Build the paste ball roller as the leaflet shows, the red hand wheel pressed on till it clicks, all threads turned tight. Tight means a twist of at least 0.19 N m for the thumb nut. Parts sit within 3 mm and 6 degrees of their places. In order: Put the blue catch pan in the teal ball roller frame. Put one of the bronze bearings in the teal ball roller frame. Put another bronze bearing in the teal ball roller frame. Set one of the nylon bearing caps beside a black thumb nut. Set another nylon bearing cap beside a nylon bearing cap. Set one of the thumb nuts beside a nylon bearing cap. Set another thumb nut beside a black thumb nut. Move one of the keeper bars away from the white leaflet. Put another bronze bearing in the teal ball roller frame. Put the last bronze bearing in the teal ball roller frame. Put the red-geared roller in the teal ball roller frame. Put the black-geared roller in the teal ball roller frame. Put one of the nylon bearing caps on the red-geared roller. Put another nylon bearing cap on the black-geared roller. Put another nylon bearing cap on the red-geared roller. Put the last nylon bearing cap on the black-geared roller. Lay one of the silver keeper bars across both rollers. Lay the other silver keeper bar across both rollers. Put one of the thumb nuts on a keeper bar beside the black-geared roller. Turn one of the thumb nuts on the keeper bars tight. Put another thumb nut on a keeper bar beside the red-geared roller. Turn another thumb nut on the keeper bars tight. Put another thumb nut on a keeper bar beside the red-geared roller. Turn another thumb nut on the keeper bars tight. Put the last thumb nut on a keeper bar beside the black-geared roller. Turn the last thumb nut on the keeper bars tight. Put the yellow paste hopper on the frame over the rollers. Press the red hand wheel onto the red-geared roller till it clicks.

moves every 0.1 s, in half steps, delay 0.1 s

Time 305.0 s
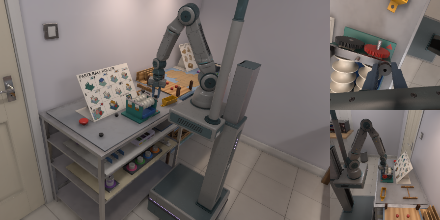C528 R507665594500600500595500470024e537528568

R500500500500616500500
R500500500500616500500
R500500500500612500500
R500500500500594500500
R500500500500576500500
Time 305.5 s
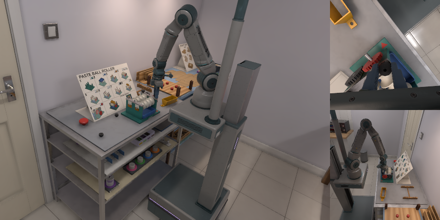C528 R507665594500600500524500403024e534530559

R500500500500566500500
R500500500500564500500
R500500500501564501500
R500500500501564501500
R500500500500564500500
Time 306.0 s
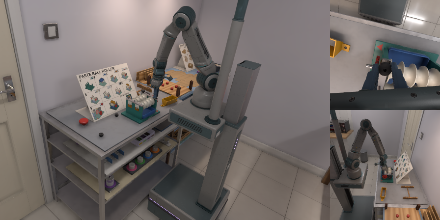C528 R507665594500600500465500406024e531533553

R500500500500562500500e486516468
R500500500500540500500
hold
R500500500500504500500
hold
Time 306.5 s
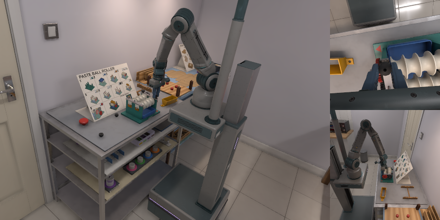C528 R507665594500600500436500423024e529535548

R500500500500502500511
hold
hold
hold
R501496501
R501476501500496500500
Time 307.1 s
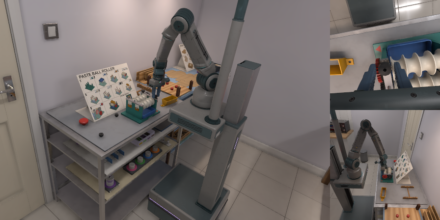C528 R507665594500600500435500424035e529535548

R500450500500484500500
R496422493500456500500
R490412488500428500506
R474436470500412500500
R458472452501408499500
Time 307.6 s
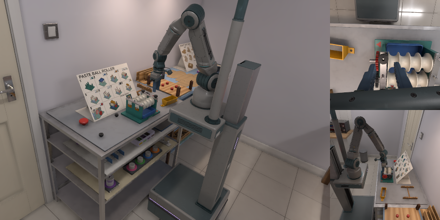C528 R506651593500600500460500409037e543527547

R442506434501408499500
R434522424500408500500
R431532418500408500500
R430534417500408500500
R428538416500408500500
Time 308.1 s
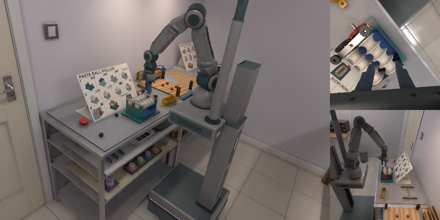C528 R491652576500600501540501408041e542528545

R430536417497408500500
R431536418497408500500
R431536418499410501500
R430536417499410501500
R428536419500408500500
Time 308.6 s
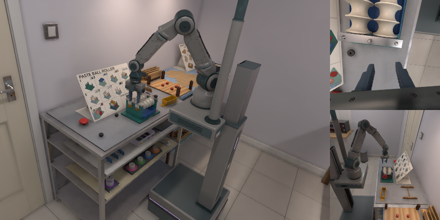C528 R473661555500600500595500468041e529537541

R428536419500408500500
R430536417499408501500
R431534418499410501500
R430534420499410501500
R430536417499408501500
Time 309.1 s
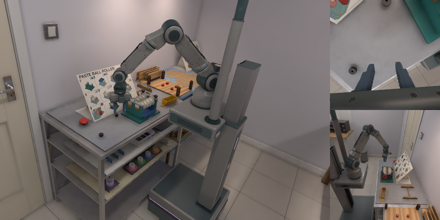C528 R455670534500600501588500548041e516549537

R431538418500408500500
R437542427500412500500
R446548438499420501500
R466552460499436501500
R484552479499454501500
